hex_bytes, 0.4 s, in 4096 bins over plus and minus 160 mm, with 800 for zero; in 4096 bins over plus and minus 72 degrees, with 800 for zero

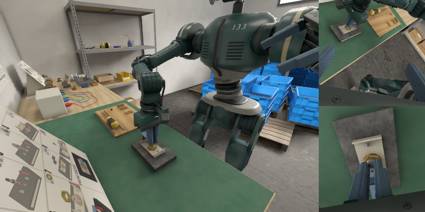R -34 321 412, -2 100 2, -77 0 -64, 9. L 269 38 355, -74 55 38, 22 -34 91, 110. Base. Camera 388, -1 42 91, 100 3 0

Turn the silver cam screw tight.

7DC84B8017F67FBD42FFF800800800800800800000800800800
